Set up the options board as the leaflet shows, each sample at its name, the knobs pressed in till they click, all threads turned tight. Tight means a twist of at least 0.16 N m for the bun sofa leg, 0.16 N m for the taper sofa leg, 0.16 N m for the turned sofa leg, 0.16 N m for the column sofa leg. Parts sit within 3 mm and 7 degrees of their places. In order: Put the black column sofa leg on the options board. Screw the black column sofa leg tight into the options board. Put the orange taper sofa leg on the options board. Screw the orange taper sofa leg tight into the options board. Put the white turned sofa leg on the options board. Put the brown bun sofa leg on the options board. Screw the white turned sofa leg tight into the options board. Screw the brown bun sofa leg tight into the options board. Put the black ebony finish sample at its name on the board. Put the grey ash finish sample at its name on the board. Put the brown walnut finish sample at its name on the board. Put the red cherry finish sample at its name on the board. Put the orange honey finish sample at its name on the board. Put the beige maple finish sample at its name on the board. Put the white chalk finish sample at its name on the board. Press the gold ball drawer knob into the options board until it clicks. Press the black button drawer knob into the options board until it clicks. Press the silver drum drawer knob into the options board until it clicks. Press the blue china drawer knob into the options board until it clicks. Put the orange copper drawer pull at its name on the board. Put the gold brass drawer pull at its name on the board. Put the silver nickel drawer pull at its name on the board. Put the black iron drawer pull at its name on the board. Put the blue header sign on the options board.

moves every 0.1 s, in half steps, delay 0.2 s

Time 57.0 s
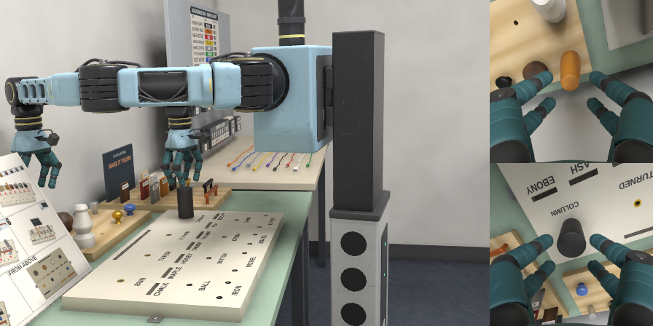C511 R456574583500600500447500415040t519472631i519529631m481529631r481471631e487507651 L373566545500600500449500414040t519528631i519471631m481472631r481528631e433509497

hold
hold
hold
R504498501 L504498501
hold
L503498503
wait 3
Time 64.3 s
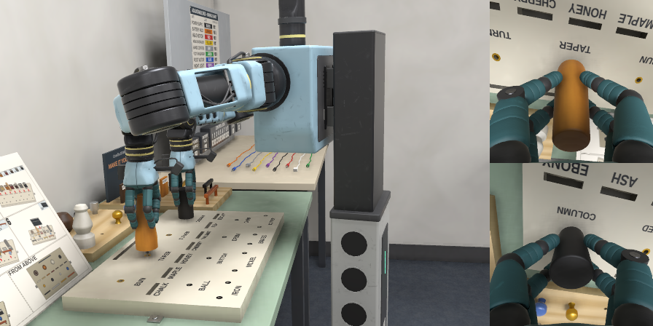C511 R456588583501600499519499402028t519478631i519523631m481522631r481478631e491532651 L442582517500600500496500400019t519517630i519482630m481483631r481517630e465512445

R503500503499362501500 L501510501
R504498501499362501500m500501500r500499500 L503510500
R504498501499368501500 L504506501t499489497
R503498500500406500500t499499500 L504504501
hold
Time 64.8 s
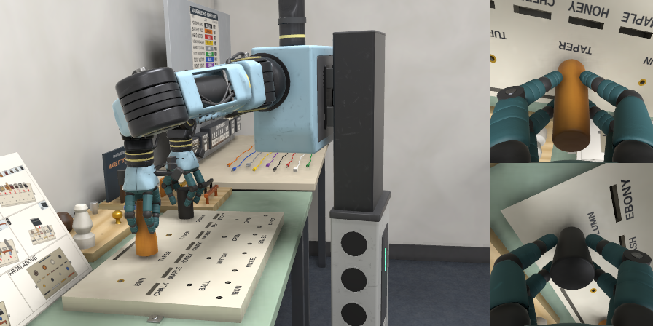C511 R455588583501600500594499465031t519477631i519524631m481524631r481477631e490528651 L442584517500600500496500400019t519517630i519482630m481483631r481517630e465513446

hold
hold
hold
R501498501499454501500 L503500500500546500500
R501498501499408501500 L503500500500592500500
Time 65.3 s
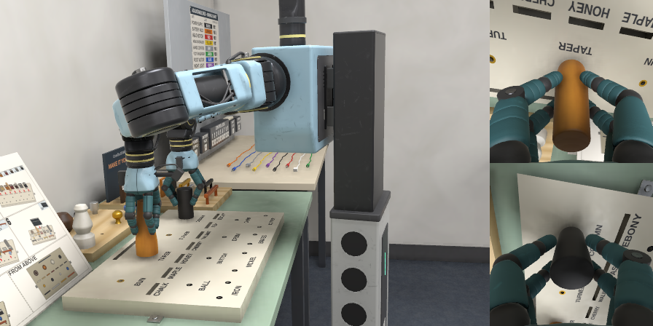C511 R456588583501600500600499496032t518476631i519524631m481524631r481476631e490527651 L442585517500600500496500400019t519517631i519482630m481483630r481517630e465513446

R501500501499374501500 L503502500500628500500
R504500501500364500500 L503502500500638500500
R503500500500362500500 L503500500500640500500
R503498500500360500500 L503500500500640500500
R501498501499360501500 L503500500500640500500e494496500
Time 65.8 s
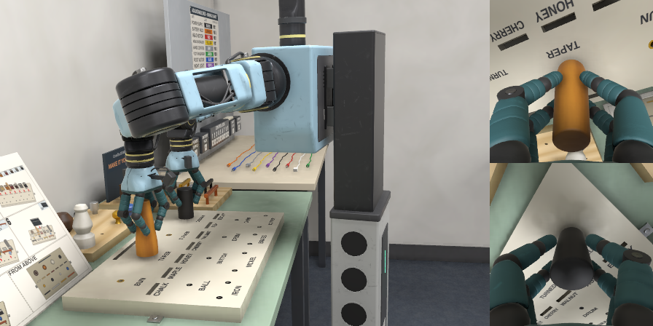C511 R456588583501600500570500571032t518476631i519524631m481524631r481476631e489524651 L442585517500600500423500436019t519517631i519482630m481483631r481517630e465513446

R503498500497360500500 L503500500500640500500
R501498501497362500500 L503500500500640500500
R503500500500362500500 L503500500500640500500
R503500500499362501500 L503500500500640500500
R503498500499362501500 L503500500501640501500
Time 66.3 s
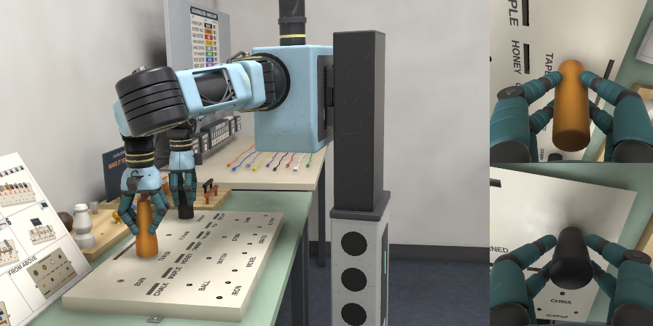C511 R456588583501600500474500597032t518476631i519524631m481524631r481476631e488520651 L442585517500600500406500535019t519517631i519482630m481483631r481517630e464513446

R501498501499362501500 L501500501501640501500
R501498501500360500500 L501500501500640500500
R501500501500360500500 L501500501500640500500
R501500501499360499500 L501500501500640500500
R501500501497362500500 L501500501500640500500e496496501
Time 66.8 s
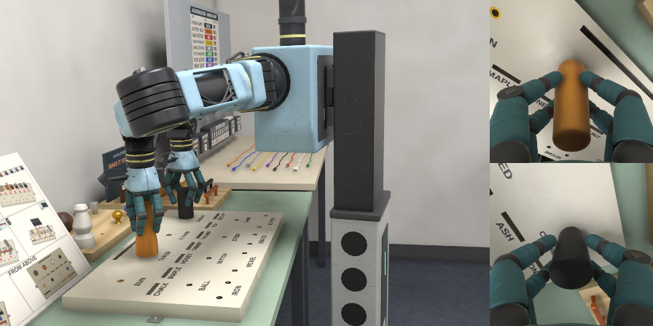C511 R456588583500600500407500537032t518476631i519524631m481524631r481476631e487517651 L442585517500600500473500596018t519517631i519482630m481483630r481517630e465513446

R501498501499362501500 L501500501500640500500
R501498501499362501500 L501500501500640500500
R501500501500368500500 L501500501500638500500
R504500501500408500500 L501500501500638500500
R504500501500452500500 L501500501500640500500
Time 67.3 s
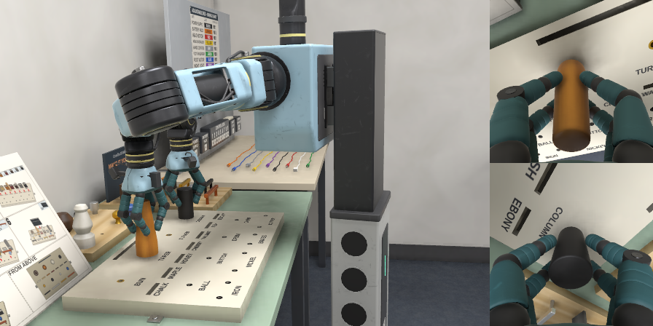C511 R455588583500600500421500439032t518476631i519524631m481524631r481476631e487515650 L442585517500600500570500572018t519517631i519482630m481483631r481517630e465513446

L501500501500640500500
R501498501 L501500501500640500500
L501500501499640501500
L503500503499640501500
L503500503500640500500
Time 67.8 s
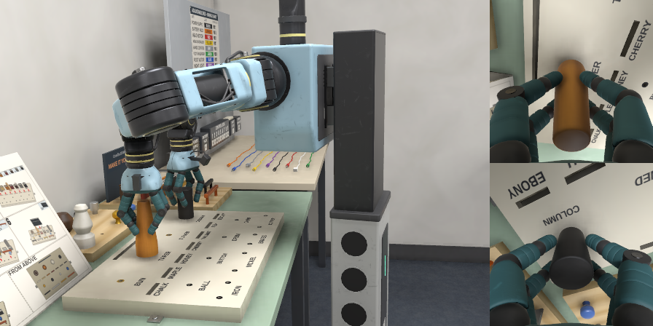C511 R456588583501600500444500417032t518476631i519524631m481524631r481476631e487515650 L442585517500600500597500476018t519517631i519482630m481483630r481517630e465513446

Re499500501 L503500500500632500500e496494501
L503500500500592500500
L504498501500548500500
L504500501500516500500
hold
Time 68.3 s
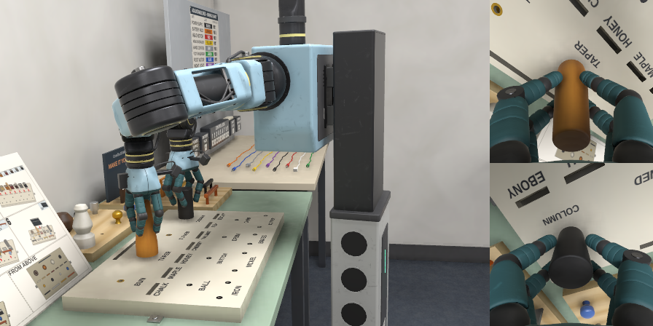C511 R455588583501600500443500418032t518476631i519524631m481524631r481476631e487515650 L442585517500600500542500409018t519517631i519482630m481483630r481517630e464512446

hold
Rt500504500i500495500m500495500r500505500 Lt499492497i500513495m500513495r500487495
L503500500500490500500t500497499i500505499m500505499r500495499
Rt500504500 L503500500500452500500t500501500i500499500m500499500r500501500
Rt500499500i500501500m500495500r500502500 L501500501500408500500t500503500i500497500m500497500r500503500
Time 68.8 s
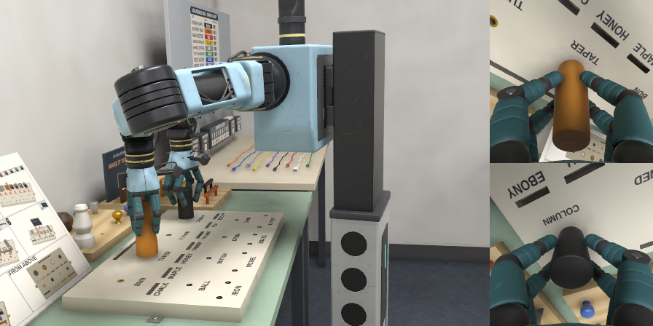C511 R455588583501600500443500418027t518478631i519521631m481521631r481479631e487515650 L442585517500600500539500408019t519517631i519482630m481483631r481517630e464512446

R503500500500502500500t500503499i500495498m500495498r500505498 L503500503500376500500t500504500i500496500m500496500r500504500
R503500500500512500500t500508498i500487496m500488496r500512496 L501500501500362500500
R501500501500550500500t500510497i500485495m500487495r500514495 L503500500499360501500r500502500
R501500501500592500500i500487496 L503498500499360501500i500500499
R501498501500624500500 L504498501500360500500t500501500i500500499
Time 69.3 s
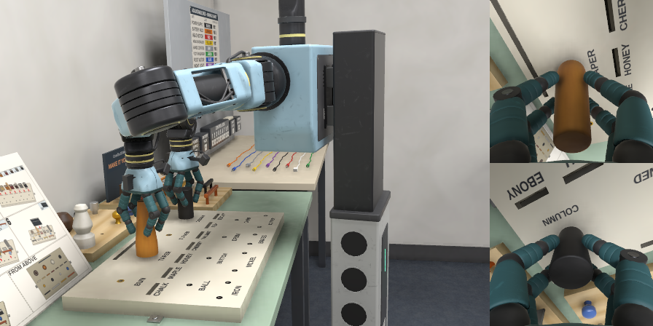C511 R455588583501600500431500428022t518480631i519519630m481518630r481481630e487515650 L442585517500600500598500478028t519522631i519478631m481478631r481522631e464512446

R503498500500636500500t500509497i500486495m500487495r500515495 L501498501501360501500i500499500m500499500r500501500
R503498500500638500500t500510497i500484494m500485494r500517494 L501500501501360501500t499501500
R503498500500638500500t500511496i500482493m500483493r500518493e501506501 L503498500500360500500i500499501m500499500
R503498500501638499500 L503498500500360500500m500499500r500501500e496496501
R503498500503638500500 L503498500500360500500t500501500
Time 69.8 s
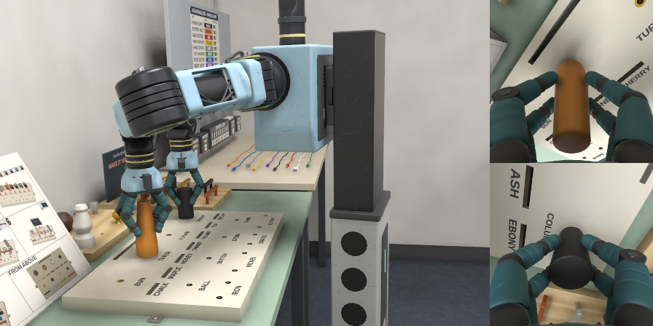C511 R456588583501600499400501509021t519481630i519518630m481518630r481482630e488517651 L442585517500600500575500566030t519523631i519477631m481477631r481523631e465513446

R503498500503638500500 L501500501499360501500
R503498500501638501500 L503500500500360500500
R501498501500640500500 L503500500500360500500
R501498501500640500500 L503498500500362500500
R501498501500638500500 L504498501500362500500
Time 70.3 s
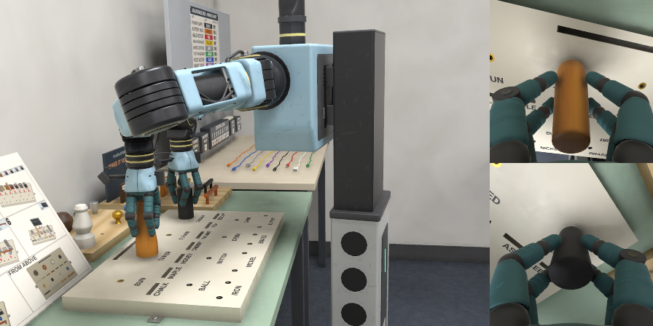C511 R456588583501600500467501594020t519482630i519518630m481518630r481482630e488519651 L442585517500600500470500595031t519524631i519477631m481477631r481523631e465512446

R501498501501638499500 L501498501500360500500
R501498501501638499500 L501500501500360500500
R501498501501640499500 L501500501500360500500
R501498501503638500500 L501498501500360500500
R501498501501638501500 L503498503500360500500
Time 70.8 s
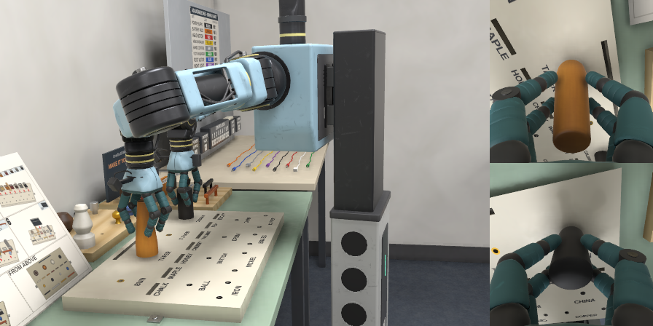C511 R456588583501600500564500577020t519482630i519518630m481518630r481482630e489523651 L442585517500600501403500522031t519524631i519477631m481477631r481523631e465513445

R501498501501638501500 L501498501500360500500
R501500501500640500500 L503500500499360499500
R501498501501640499500e503514500 L503500500499360499500e494496503
R501498501501638499500 L501500501500360500500
R501498501501638499500 L501498501500362500500
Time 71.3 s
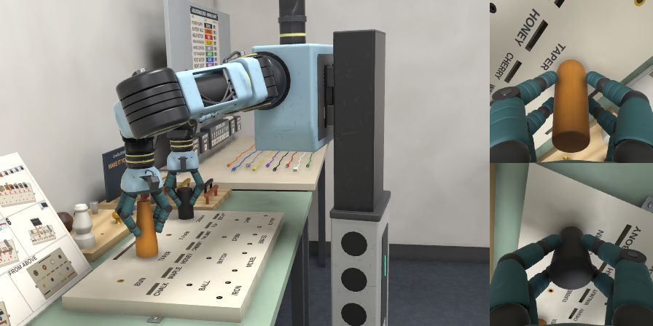C511 R456588583500600500600500494020t519482630i519518630m481518630r481482630e490527651 L442585517500600500425500434031t519524631i519477631m481477631r481523631e465513446

R501498501500638500500 L504498501500368500500
R501500501500638500500 L504498501500406500500
R501498501500638500500
R501498501500638500500
R501498501501632499500
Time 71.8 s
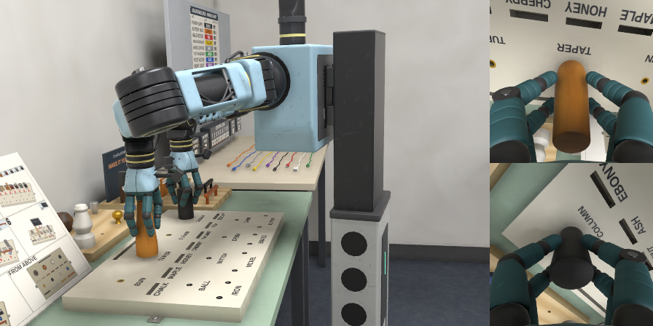C511 R456588583500600500546499411020t519482630i519518630m481518630r481482630e491531651 L442585517500600500496500400031t519524631i519477631m481477631r481523631e465513446

R501498501500594500500
hold
R501498501500516500500
hold
Rt499509497i501482493m501483494r501518493
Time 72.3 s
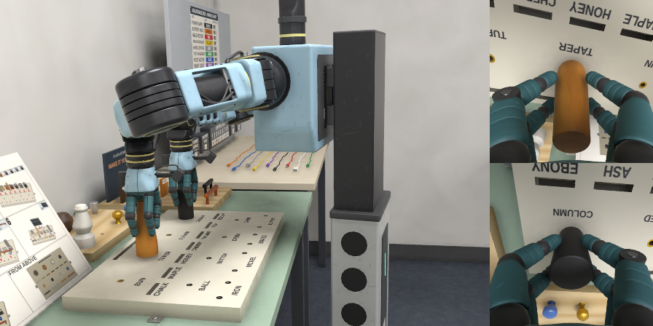C511 R455588583501600500486500401020t519482630i519518630m481518630r481482630e492534650 L442585517500600500497500400031t519524631i519477631m481477631r481523631e465513446

Rt499507498i501487495m501487495r501514495 Lt500496500i500505500m500505500r500496500
Rt500502500i500495499m500496499r500505499
R501498501500490500500t500499500i500501500m500501500r500499500 Lt500496500i500505500m500505500r500496500
R501500501500452500500t500497500i500503500m500503500r500497500 Lt500496500i500505500m500501500r500496500
R503500500499408501500 Lt500499500i500501500m500502500r500499500
R504500501499378501500 L501498501500502500500t500496498i500508497m500509497r500492497
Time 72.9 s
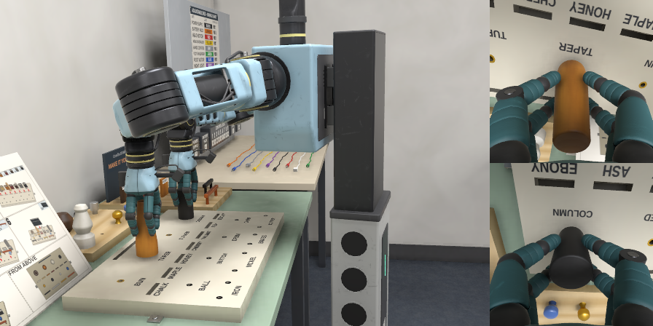C511 R455588583501600500494500400025t519480630i519521631m481520630r481480631e492534650 L442585517500600500497500400023t519520631i519481631m481480631r481520631e465513446

R504500501499366501500 L501498501500512500500t500492497i500514494m500516494r500486495
R503498503500362500500 L501500501500550500500
R503498500500360500500t500501500 L503498500500594500500m500513496
R503498500500360500500 L503498500500624500500i500512496m500512496
R501500501499362501500 L503498500500636500500t500492497i500514495m500514495r500486495
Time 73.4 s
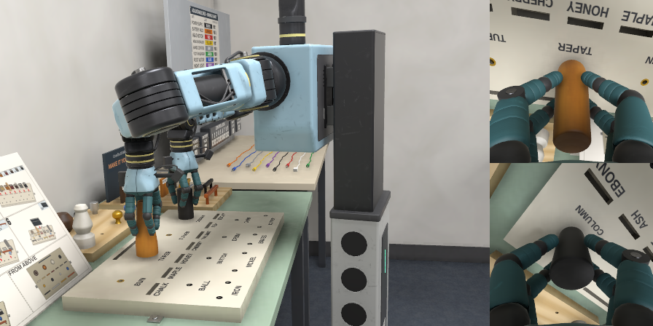C511 R455588583500600500572500431028t519478630i519522631m481521630r481479631e490529651 L442585517500600500481500402020t519518630i519483630m481483630r481519630e465513446

R501500501497362500500 L503498500499638501500t500490497i500516494m500516494r500484494
R503498503499362501500 L501498501499640501500t500489496i500518493m500518493r500482493
R501498501500360500500 L501498501500640500500
R504498501500360500500 L501498501500640500500
R503500500500362500500 L501498501500640500500
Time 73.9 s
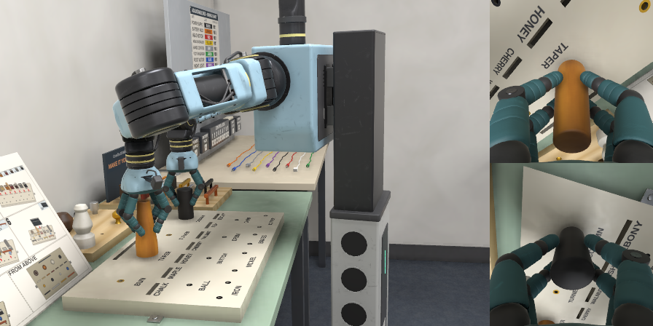C511 R456588583501600500593500537027t519479630i519522631m481522630r481478631e489525651 L442585517500600500404500474018t519517630i519483630m481483631r481518630e465513446

R501500501499362501500e494490497 L501498501500640500500e497494500
R501500501499362501500e494478500 L501498501500640500500
R501498501497360500500 L501498501500638500500
R501498501497360500500 L501498501500638500500
R501498501497362500500 L501498501501640501500
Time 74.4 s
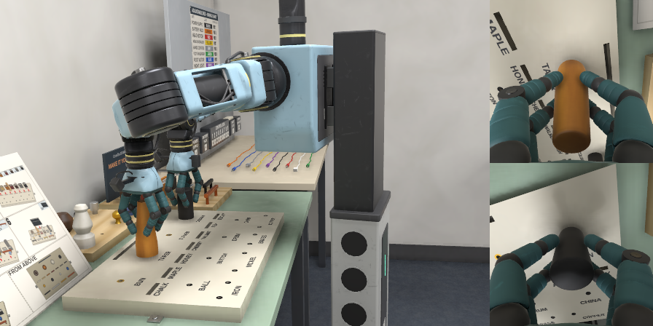C511 R456588583501600500526500597027t519479630i519522631m481522630r481478631e488521651 L442585517500600500422500562018t519517630i519483631m481483631r481518630e464513446

R501500501499362501500 L501498501501640501500
R504500501499362501500 L501498501501640501500
R503500500499360501500 L501498501500640500500
R501498501500362500500 L503498503499640501500
R501498501500362500500 L503498503500640500500
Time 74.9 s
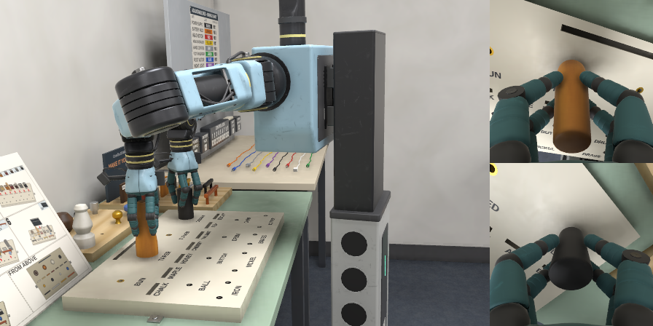C511 R456588583501600500430501571027t519479630i519522631m481522630r481478631e488518651 L442585517500600500514500599018t519517630i519483630m481483631r481518630e465513446

R503498503500362500500 L503498503500638500500
R503498503499360501500 L503498500500638500500t499491497i501519492r501483493
R503500503499360501500e499494501 L504498501500640500500e499494501
R501500501497362500500 L504498501500640500500
R503500500500370500500 L503498500500640500500
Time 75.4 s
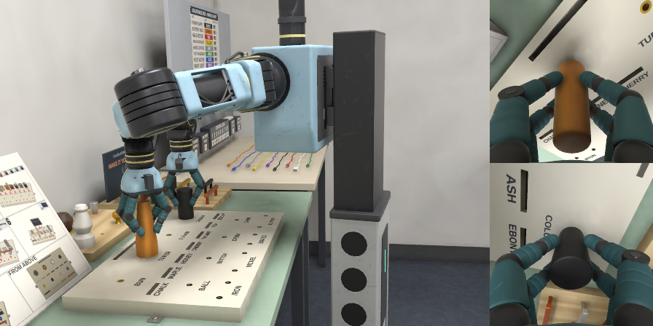C511 R455588583500600500403500475027t519479630i519522631m481522630r481478631e487516651 L442585517500600500593500538018t519517630i519483630m481483631r481518630e464513446

R503498500500408500500 L503498500500638500500
R503498500500450500500t500500499 L503500500500638500500
L503500500500640500500
L503498500500632500500
L503498500500594500500
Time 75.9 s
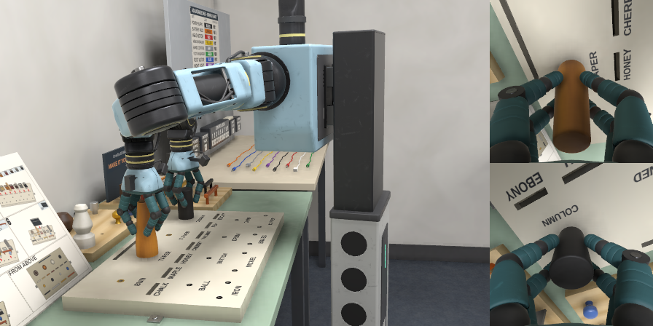C511 R455588583501600500443500418027t519479630i519522631m481521630r481478631e487515650 L442585517500600500579500439018t519517630i519483630m481483631r481518630e465512446

hold
L503498500500516500500
Rt500500501
hold
Rt499502502i500496501m500497501r500504501 Lt499493498i501514495m501514495r501487495
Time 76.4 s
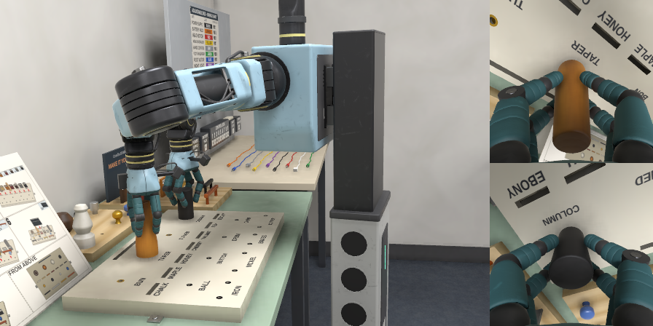C511 R455588583501600500444500417027t519479629i519522631m481521630r481478631e487515650 L442585517500600500539500408018t519517630i519483630m481483631r481518630e465513446

Rt499503501 Lt500498500i500505499m500505499r500495499
Rt500499500i500496500m500496500r500499500 L503498500500490500500t500501500i500499500m500499500r500501500
Rt500502499i500496499r500504499 L503500500500452500500t500503500i500497500m500497500r500503500
Rt500508498i500489496m500490497r500512496 L501500501500408500500t500503500r500503500
R503500503500504500500t500513496i500482493m500483494r500520493 L501500501500376500500
R503500503500514500500t500513495i500481492m500482492r500521491 L501498501500364500500i500499500
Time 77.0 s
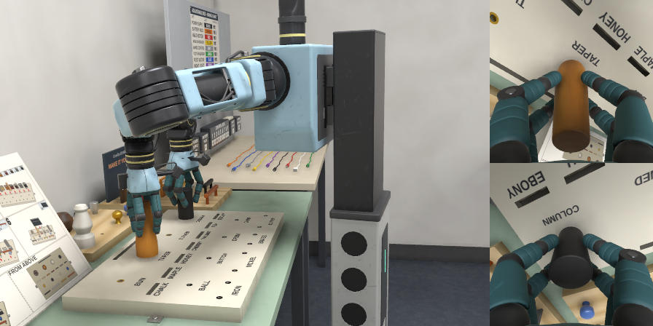C511 R455588583501600500444500417025t519479631i519520631m481519631r481479631e487515650 L442585517500600500552500415023t519519630i519480631m481479631r481520631e465513446

R501500501500552500500m500482492r500519492 L503498500500362500500
R503498500500592500500i500481492 L503498500500360500500
R503498500500622500500 L504500501500360500500
R503498500500634500500m500483493 L501500501500360500500
R503498500501638499500 L503498500500360500500
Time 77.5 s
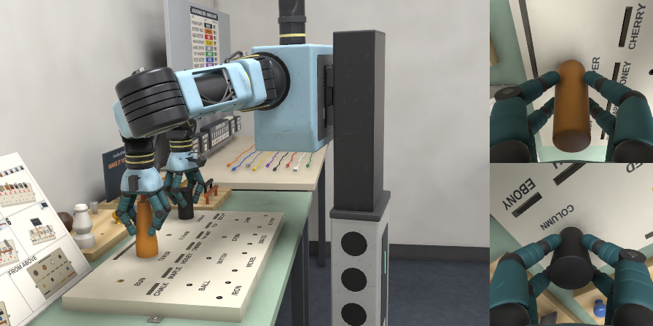C511 R455588583501600500419500442021t519482630i519519631m481518630r481482631e487516650 L442585517500600500600500499026t519521630i519479631m481479631r481521631e465513446

R503498500503640500500 L503498500500360500500
R503498500503640500500 L504498501499360501500
R503498500501638501500 L503500500499360501500
R501498501500638500500 L501498501500362500500
R501498501500638500500 L503498500500362500500
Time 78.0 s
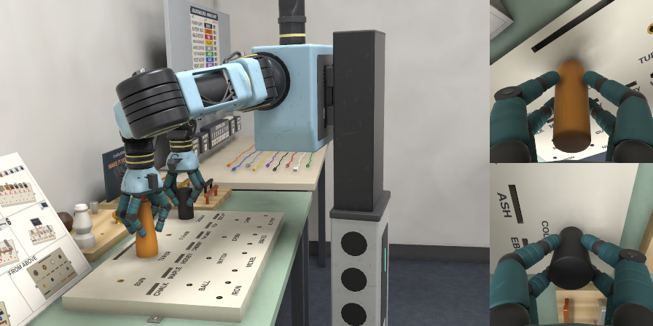C511 R456588583501600500408501540020t519482630i519518631m481518630r481482631e488519651 L442585517500600500551500586026t519521630i519479631m481479631r481522631e465514446

R501498501500640500500 L503498500500360500500e493494501
R501498501500640500500 L501500501500360500500
R501498501500638500500 L501498501500360500500
R501498501501638499500 L503500503500360500500
R501498501503638500500 L504498501500360500500
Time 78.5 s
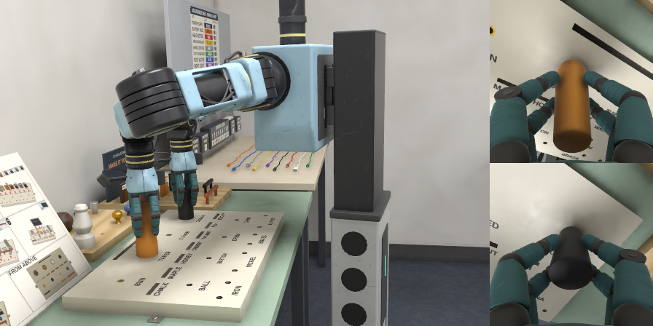C511 R456588583501600499488501599020t519482630i519518630m481518630r481482631e489522651 L442585517500600500451500587026t519521630i519479631m481479631r481522631e465513446

R500498500501640499500 L501500501499360501500i500499500m500498500
R501498501500638500500 L501498501499360501500
R501498501500638500500 L501500501500360500500t500501500r500501500
R501498501501638499500 L501498501500360500500i500499500
R501498501501640499500 L503500500500360500500t499502500i500499500m500499500
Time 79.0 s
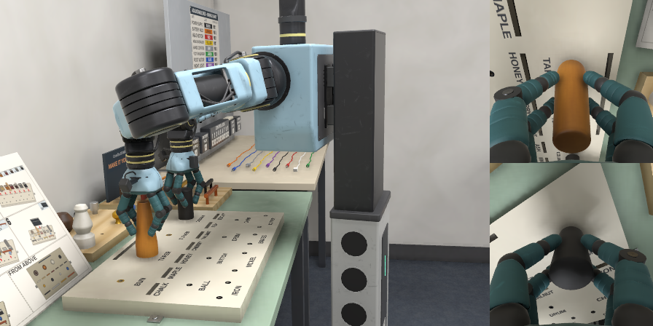C511 R456588583501600499579500562020t519482630i519518630m481518630r481482631e490526651 L442585517500600500400500502027t519521630i519478631m481478631r481522631e465513446

R501498501501640499500 L503498500500362500500t499502501i500499500r500501500
R501498501503638500500t499510497m500482493 L504498501500362500500i500499500
R501498501501638499500 L503498500500360500500
R501498501500638500500e504514499 L501498501500368500500
R501498501500640500500 L501500501500406500500
